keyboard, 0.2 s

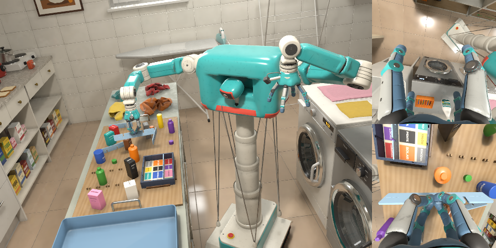R -371 834 1516, -1 99 -14, -82 7 57, 1, tips 0 -6 121, 8 0 122, 0 8 122, -8 0 122. L 324 574 1155, 0 100 0, -86 0 52, 126, tips 0 73 123, 73 0 123, 0 -73 123, -73 0 123. Base. Camera 996, -6 47 88, 99 12 0

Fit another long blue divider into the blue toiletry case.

R> d17 s34 i2 q17 j2 x1
